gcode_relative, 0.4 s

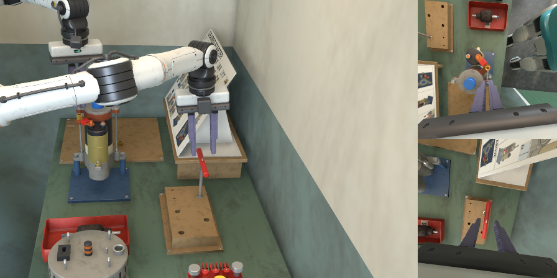R 630 -253 179, 7 -4 -100, 90 -42 8, 39. L 405 21 245, 0 0 -100, -98 20 0, 9. Base. Camera -68 -1226 846, 52 71 -47, 82 -56 7

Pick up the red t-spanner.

T2 G91 G1 X-0.4 Y-0.1 Z-0.2 A0.0 B0.0 C-47.6 S0.0
